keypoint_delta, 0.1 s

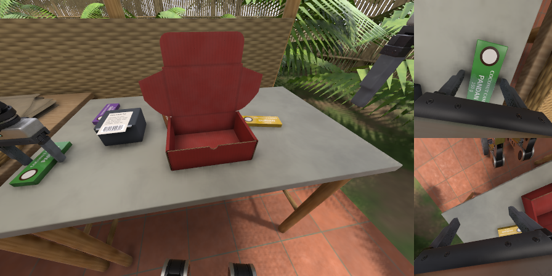R 318 102 214, 0 100 0, -100 0 5, 110. L -471 306 258, 0 100 -1, -99 0 -12, 80. Base. Head 3 41. Camera 1105, 0 66 75, 100 0 0

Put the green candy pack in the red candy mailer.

R500500500 L500503500500501500500501500
